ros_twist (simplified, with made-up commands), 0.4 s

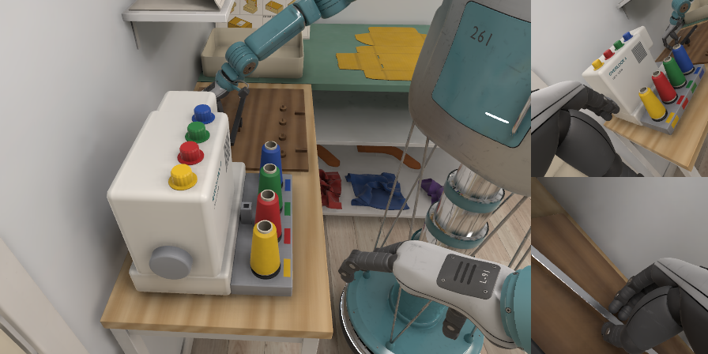R 493 -517 24, 0 -1 -100, 94 -35 0, 14, tips 16 34 123, 21 62 124, 4 64 124. L 497 237 254, -4 -27 -96, -52 83 -21, 96, tips 15 12 123, 21 -106 124, 4 -106 125. Base. Camera 722 368 624, -31 -68 -66, -91 42 0

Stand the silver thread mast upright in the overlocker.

right_twist: {linear: {x: 0.000, y: 0.000, z: 0.000}, angular: {x: 0.00, y: 0.00, z: 0.00}}
right_gripper: {position: 0.018}
right_thumb: {thumb_x: -0.001, thumb_y: -0.004, thumb_z: 0.004}
right_index: {index_x: 0.000, index_y: 0.001, index_z: 0.004}
right_middle: {middle_x: 0.000, middle_y: -0.004, middle_z: 0.003}
left_twist: {linear: {x: 0.000, y: 0.000, z: 0.000}, angular: {x: 0.00, y: 0.00, z: 0.00}}
left_gripper: {position: 0.096}
left_thumb: {thumb_x: 0.000, thumb_y: -0.013, thumb_z: 0.003}
left_index: {index_x: 0.000, index_y: 0.012, index_z: 0.002}
left_middle: {middle_x: 0.000, middle_y: 0.014, middle_z: 0.000}
cmd_vel: {linear: {x: 0.000, y: 0.000}, angular: {z: 0.000}}
